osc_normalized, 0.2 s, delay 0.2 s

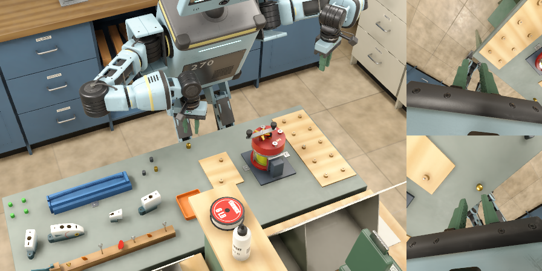R 358 -200 93, 0 -1 -100, -52 -85 0, 28. L 367 327 221, 0 0 -100, 47 -88 0, 23. Base. Camera 1630 -660 1424, -65 26 -71, 39 92 -2

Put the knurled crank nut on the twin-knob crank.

[-0.012, -0.007, -0.099, 0.005, -0.006, 0.082, 0.49, 0.000, 0.000, 0.000, 0.000, 0.000, 0.000, 0.58, 0.000, 0.000, 0.000]
